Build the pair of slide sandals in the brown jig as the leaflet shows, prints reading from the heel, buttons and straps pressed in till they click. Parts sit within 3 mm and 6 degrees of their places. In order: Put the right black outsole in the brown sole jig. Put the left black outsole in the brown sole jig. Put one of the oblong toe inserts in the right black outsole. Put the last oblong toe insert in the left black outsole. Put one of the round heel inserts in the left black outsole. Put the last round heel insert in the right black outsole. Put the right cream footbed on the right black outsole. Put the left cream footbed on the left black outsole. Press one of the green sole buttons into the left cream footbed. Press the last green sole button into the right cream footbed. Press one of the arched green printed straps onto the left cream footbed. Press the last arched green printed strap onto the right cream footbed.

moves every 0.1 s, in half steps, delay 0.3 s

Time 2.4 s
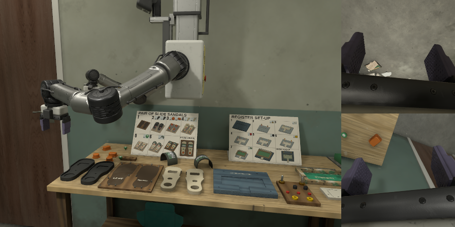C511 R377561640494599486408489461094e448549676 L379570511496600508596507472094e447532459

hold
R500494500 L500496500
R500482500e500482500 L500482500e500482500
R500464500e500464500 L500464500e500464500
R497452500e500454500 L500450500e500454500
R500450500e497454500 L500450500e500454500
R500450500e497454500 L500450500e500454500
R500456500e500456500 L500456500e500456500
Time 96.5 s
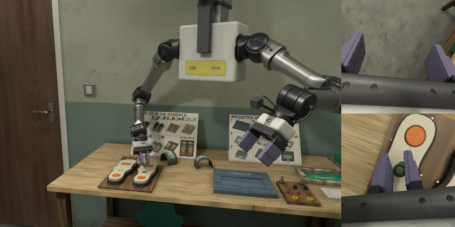C511 R471620547523578441407500464020e455548648 L555557408438577486478500598094e644523469

R500544500
R500534500
R497518500
hold
hold
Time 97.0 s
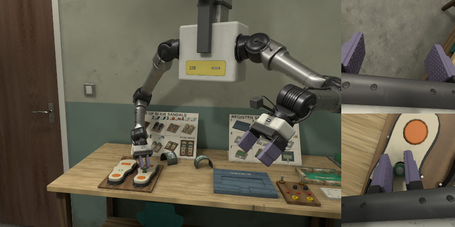C511 R470627548522578441407499464020e457550646 L555557408438577486478500598094e644523469

hold
R500500500500500500512
hold
hold
hold
hold
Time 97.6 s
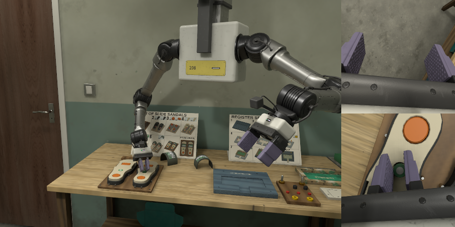C511 R470629548522578441407499464020e457551645 L555557408438577486478500598094e644523469

hold
hold
hold
R500496500
R502490499500500500468
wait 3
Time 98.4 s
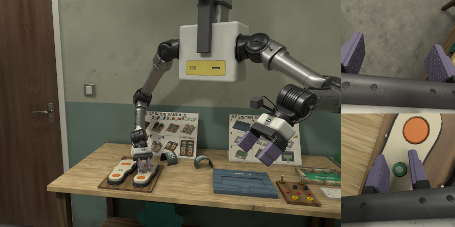C511 R470628547522578441407499464032e457551645 L555557408438577486478500598094e644523469

hold
hold
hold
hold
hold
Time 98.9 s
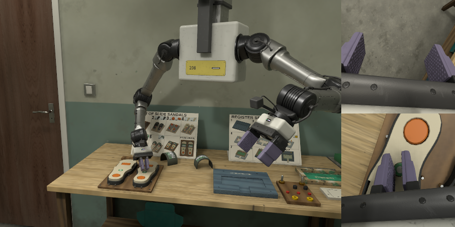C511 R470628547522578441407499464010e457551645 L555557408438577486478500598094e644523469

R500506500
R500514500
R500514500
R501512502
hold
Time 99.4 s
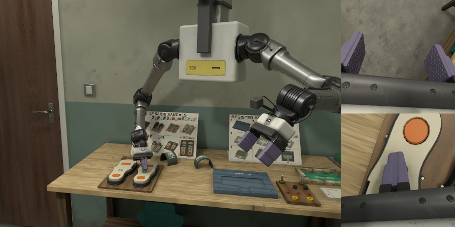C511 R470629547522578441407499464000e457551645 L555557408438577486478500598094e644523469

hold
R505486504503498500500e492492506
R515464509503494500513
R546460527504480505500
R578474546507464510524
R600486554509456508500
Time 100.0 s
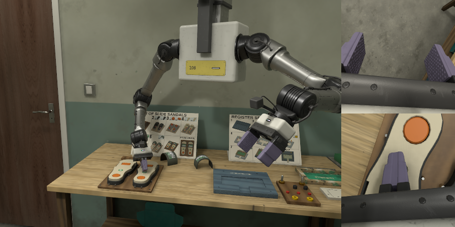C511 R471628548523578442407499463000e457551645 L555557408438577486478500598094e644523469

R601492556509454508531e497492510
R601494559508452507500
R598494558506452505525
R600492557506452501500
R601492559504452499518
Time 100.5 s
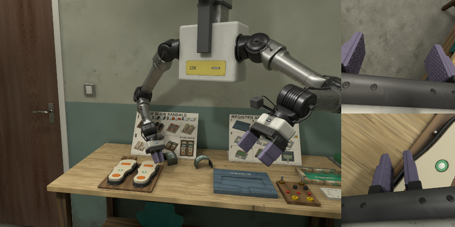C511 R491622559533583456423497436023e456547650 L555557408438577486478500598094e644523469

R600492557504452499500
R600492557503454498514e515516491
R600492557502452496500e516518488
R598492558501452494515e523520487
R601492559501454492500e527522486
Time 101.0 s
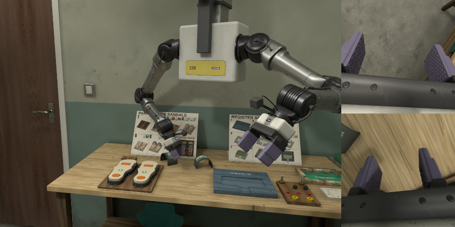C511 R517620575546586478458499409059e459548651 L555557408438577486478500598094e644523469

R597492557500456490511
R583492549500460490500
R566494540501468492500
R537496522501482494500
hold
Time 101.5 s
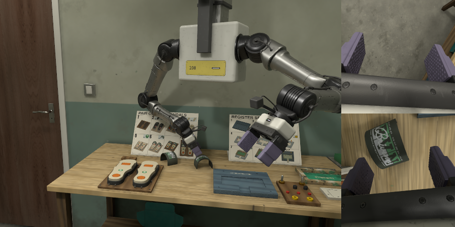C511 R544618590556583500500500400091e466554648 L555557408438577486478500598094e644523469

hold
hold
R496522498
R495544496
R495552496
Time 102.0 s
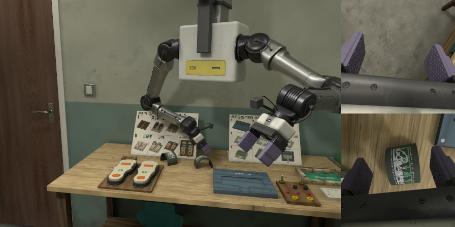C511 R553617596559580509515500401091e469556646 L555557408438577486478500598094e644523469

R498548497
R497532500
hold
hold
R501498502500500500466
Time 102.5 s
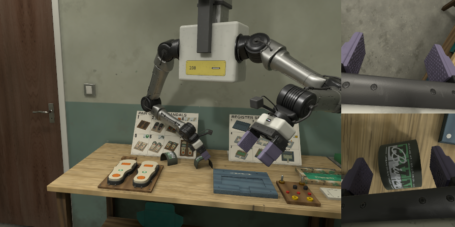C511 R552627595559580509515500401091e471558643 L555557408438577486478500598094e644523469

hold
R500500500
hold
hold
hold
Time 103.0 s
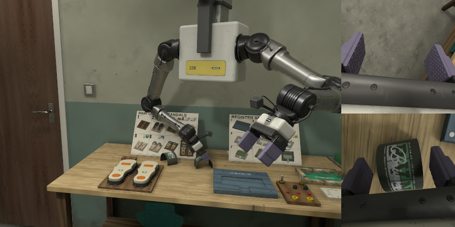C511 R552628595559580509515500401084e471558643 L555557408438577486478500598094e644523469

hold
hold
R500474500e491496505
R500444500e485490509
R487424500500492500500
R472418499500478500500
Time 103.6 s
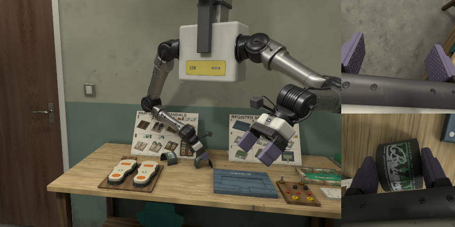C511 R552628595559580509515500401065e471558643 L555557408438577486478500598094e644523469

R444438493500458500500
R419466489500440500500
R405488488502430499500
R403498489502428499500
R401504490500428500500
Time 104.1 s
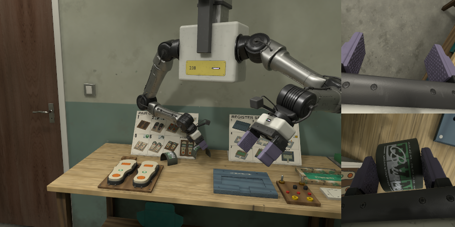C511 R546611595556581518530500405065e462556642 L555557408438577486478500598094e644523469

R400506488501430502500
R399506487501430502500
R399506484503428500500
R397506484501428502500
R398506483500430500500e460474448
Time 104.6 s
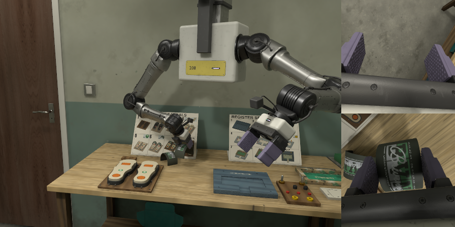C511 R520610592535581548581500442065e446553623 L555557408438577486478500598094e644523469

R398506483500430500500
R397506481501430502500
R399504480501430502500
R401504480500430500500
R400504479500430500500
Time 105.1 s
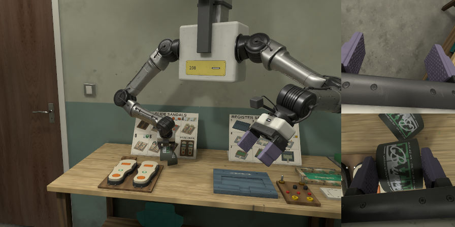C511 R494611588499581559600500503065e435547610 L555557408438577486478500598094e644523469

R402504477500430500500
R402504477500430500500
R405504478500430500500e465452494
R405504478498432501500e464448500
R408504475498432501500
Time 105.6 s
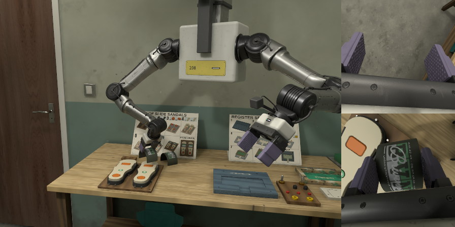C511 R467612582463581546578500563065e426538604 L555557408438577486478500598094e644523469

R420504478500440500500
R438502485500454500500
R465500491500474500500
R489500496
hold
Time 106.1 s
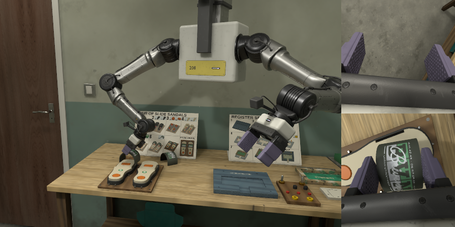C511 R442614576443580516527500596065e417525605 L555557408438577486478500598094e644523469

R502500499500500500500
R500504500
R502520499
R503536498
R503540498
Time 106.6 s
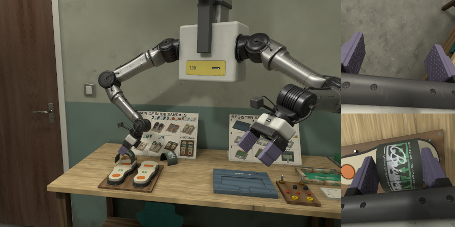C511 R438614575441580509515500599065e416522607 L555557408438577486478500598094e644523469

R502534499
R500528500
R500522500
R502520499
hold
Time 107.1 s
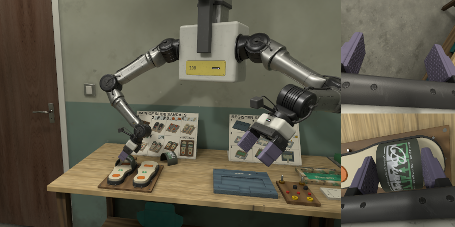C511 R438622574441580509515499599065e418527604 L555557408438577486478500598094e644523469

hold
hold
R502510499
R502502499499500498512
R502500499
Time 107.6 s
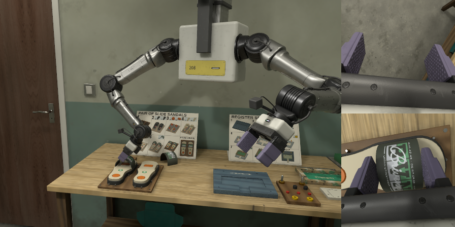C511 R438622575441580509515500599065e419528604 L554557408438577486478500598094e644523469

hold
hold
hold
hold
hold
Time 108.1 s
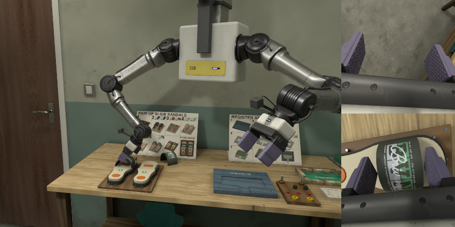C511 R438622574441580509515500599077e418527604 L555556408438577486478500598094e644523469

hold
R500476500e490484500
R504452502
R526444510499510498500
R557452524499520496503
R584474534497528492500
R596496540497534492504
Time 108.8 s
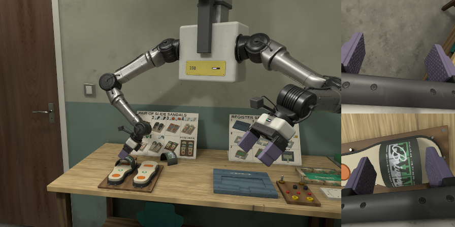C511 R438617574441581509515500599077e417524605 L555557408438577486478500598094e644523469

R600508541498536494500
R603510542496536495500e538556494
R603508542496536495500
R602508540499536496500
R602508540502536496500
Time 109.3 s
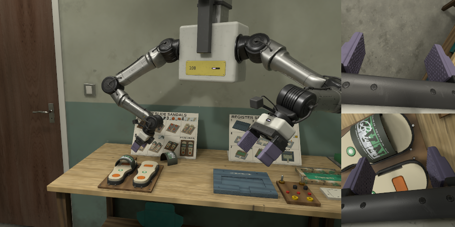C511 R459611583450584521540501592081e421531607 L555557408438577486478500598094e644523469

R602508540500534497504
R602508540500536497500
R602508540502536499505
R602508540503536500500e564548514
R602508540503536500505
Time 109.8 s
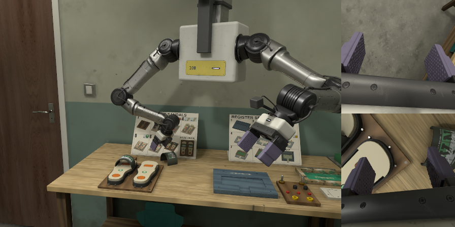C511 R487613594462586534568501573081e434546608 L555556408438577486478500598094e644523469

R602508540503536500500
R603506542506534501500
R603506542507534502500
R598506538507534502500
R584506534506530501500
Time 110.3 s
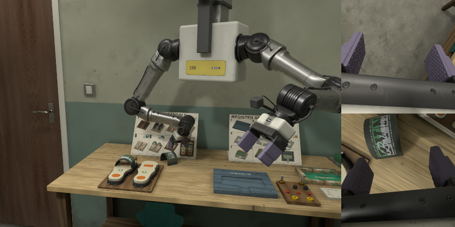C511 R514615605476585547589500547088e452559614 L555556408438577486478500598094e644523469

R566504527504524502503e548514516
R538502514
R512500503500504500500
hold
hold
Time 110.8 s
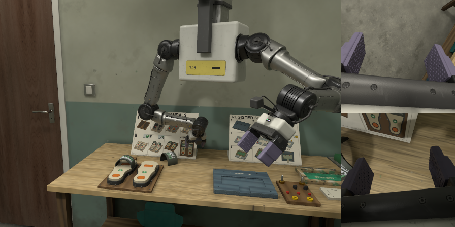C511 R538617615488582557598500520088e470566621 L555557408438577486478500598094e644523469

hold
hold
B501498504
B504491516
B508481533
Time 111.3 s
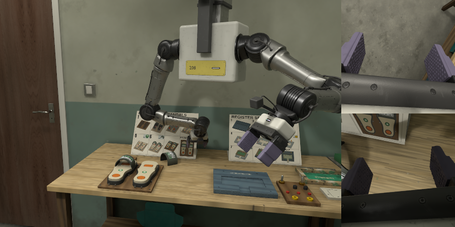C511 R540617615490582557598500518091e471566621 L555557408438577486478500598094e644523469

B512472549
B514465560
B513462566
B511461566
B508464560
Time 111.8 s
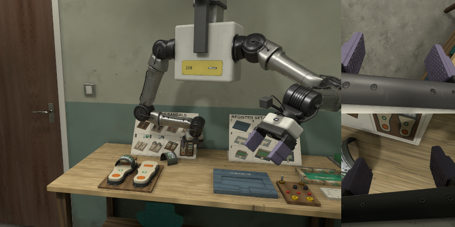C511 R529617615484582556596500527091e460566615 L562557410439577481470500595094e646523478

B505470550
B503479535
B501490518
hold
hold
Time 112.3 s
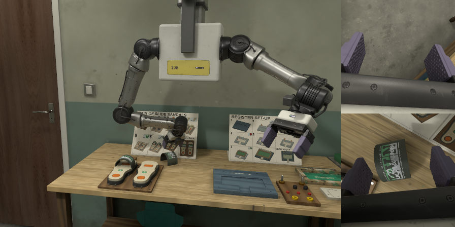C511 R501617613472582551588500548091e434566598 L579557421445577468449500586094e646523507

hold
hold
hold
hold
R499522498
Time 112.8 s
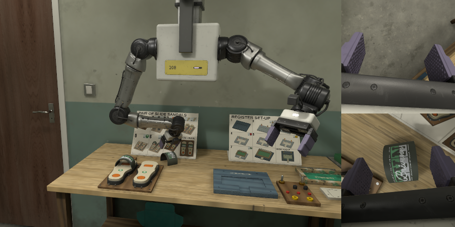C511 R498617613471582550586500550091e431566595 L582556423446577466447500585094e646523511

R497542500500502500500
R499550498
R500548500
R500530500
R500510500
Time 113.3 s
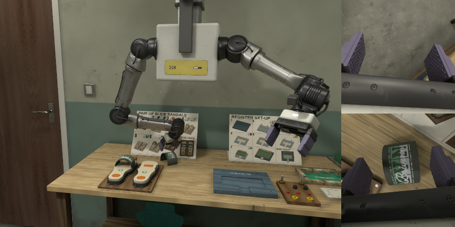C511 R498621613471582550587500550091e432567595 L582557423446577466447500585094e646523511

hold
R500500500500500500466
hold
hold
hold
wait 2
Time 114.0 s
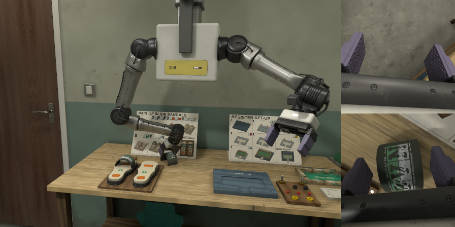C511 R498628613471581550587500550091e433567595 L582557423446577466447500585094e646523511

hold
hold
hold
hold
R499474498500502500500
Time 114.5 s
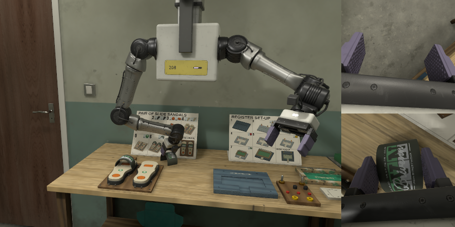C511 R498628613471582550587500550065e433567595 L582557423446577466447500585094e646523511

R498448494500508500500
R491440482500530500500
R481450469501554502500
R477462460501566502500e433466521
R477474457500568500500
R479480456500568500500
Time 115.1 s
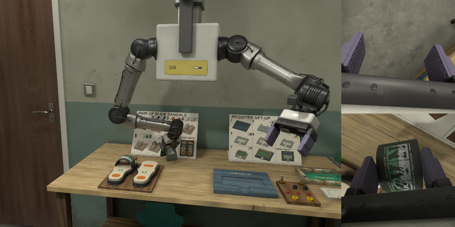C511 R497620611477582553591500541065e429565597 L582557423446577466447500585094e646523511

R479480456500570500500
R479484456500570500500
R477488454499568498500
R478492451499568498500
R478496451500568500500
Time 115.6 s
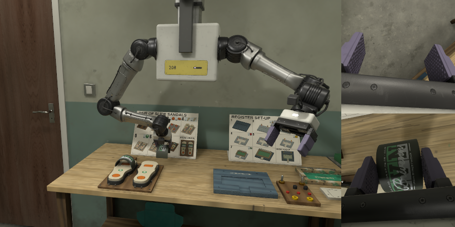C511 R491612599512581557598500479065e412555604 L582557423446577466447500585094e646523511

R478500451500570500500
R475504451498570501500
R474508450498568501500e477464526
R474512450500568500500
R474512450500570500500
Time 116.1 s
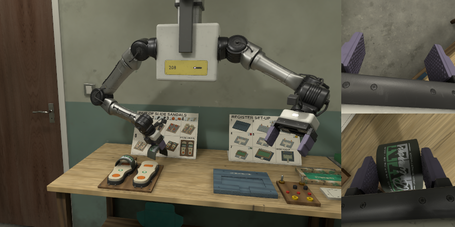C511 R485610586544581538565500424065e402544612 L582557423446577466447500585094e646523511

R475512451500568500500
R477510457498558501500
R480508465498546501500
R488506481500528500500
hold
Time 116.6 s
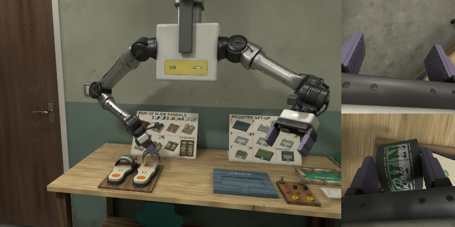C511 R478612573558581505507501400065e399537620 L582557423446577466447500585094e646523511

hold
hold
hold
hold
R502500499
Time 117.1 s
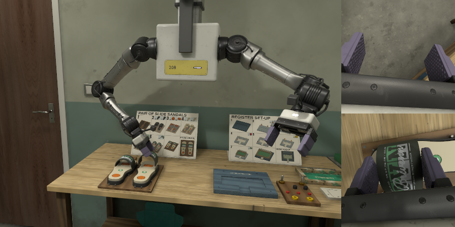C511 R476614568557581492485500401065e400536624 L582557423446577466447500585094e646523511

hold
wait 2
R498518501
R498538501
R498542501
R498534501
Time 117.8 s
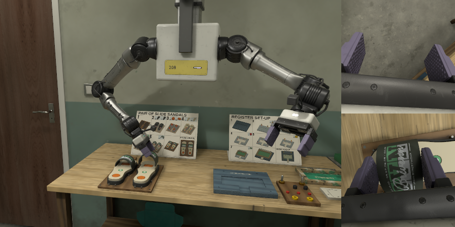C511 R476614568557581492485500401065e401536624 L582557423446577466447500585094e646523511

R500526500
R500522500
R500518500
hold
hold
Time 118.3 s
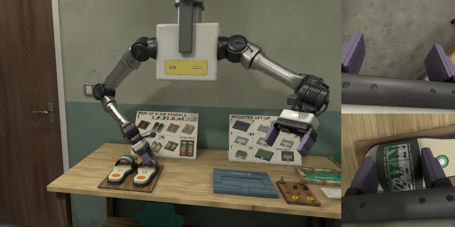C511 R475622568558581492485500401065e403540623 L582557423446577466447500585094e646523511

hold
R500508500
R500500500501500502512
hold
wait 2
R500498500
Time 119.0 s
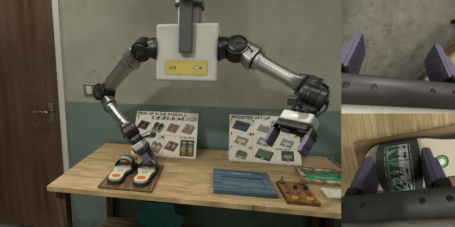C511 R475622568558581492485500401065e403540623 L582557423446577466447500585094e646523511

hold
hold
hold
R500476500
R496448501500500500506
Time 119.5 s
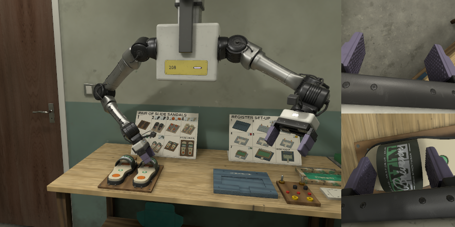C511 R475622568557582492485501401077e403540623 L582556423446577466447500585094e646523511

R477426503
R459414506500500500512
R448408507e426406486
R445410510500500500505e424394473
R449424506
